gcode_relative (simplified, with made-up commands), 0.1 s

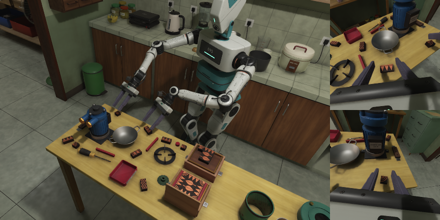R 760 -147 73, 75 16 -64, 21 -98 0, 47. L 660 94 73, 71 0 -71, 0 -100 0, 78. Base. Camera 1192 968 1056, -46 -61 -65, -83 55 7

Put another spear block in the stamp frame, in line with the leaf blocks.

T1 G91 G1 X0.4 Y-0.6 Z-2.4
T2 G91 G1 X-0.4 Y-0.9 Z-1.8
